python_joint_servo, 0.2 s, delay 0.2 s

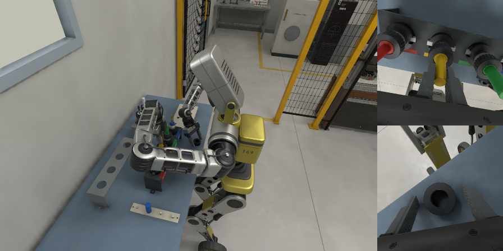R joints 91 61 -125 130 -80 63 84, 201 -190 20, -45 21 -87, 42 91 0, 74. L joints 108 24 -94 105 -66 90 -101, 356 45 222, -14 0 -99, -1 -100 0, 17. Torso joints 392. Base. Camera 84 749 980, 14 -74 -66, -98 -21 3
right.servo_j([1.582, 1.066, -2.189, 2.266, -1.398, 1.096, 1.462])
right.gripper.move(0.074)
left.servo_j([1.879, 0.418, -1.643, 1.834, -1.150, 1.576, -1.755])
left.gripper.move(0.017)
torso.move(0.392)
base.move(0.000, 0.000, 0.000)

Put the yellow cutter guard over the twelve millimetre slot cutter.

right.servo_j([1.583, 1.066, -2.188, 2.267, -1.398, 1.096, 1.462])
right.gripper.move(0.038)
left.servo_j([1.877, 0.418, -1.643, 1.834, -1.152, 1.576, -1.762])
left.gripper.move(0.030)
